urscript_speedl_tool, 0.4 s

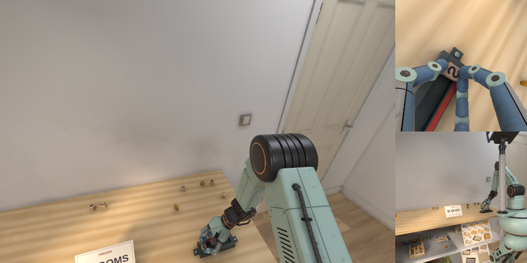R 26 718 337, -61 79 -10, -36 -17 92, 15, tips 0 -30 147, 7 2 145, -8 7 146. Base. Camera 1566, 0 46 89, 100 0 0

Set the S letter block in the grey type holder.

speedl(in_tool([0.000, 0.000, 0.000, 0.00, 0.00, 0.00]), a=5)
rq_move(207)
set_thumb([0.000, -0.053, 0.008])
set_index([0.023, 0.015, 0.008])
set_middle([-0.025, 0.023, 0.008])
set_base([0.000, 0.000, 0.000])
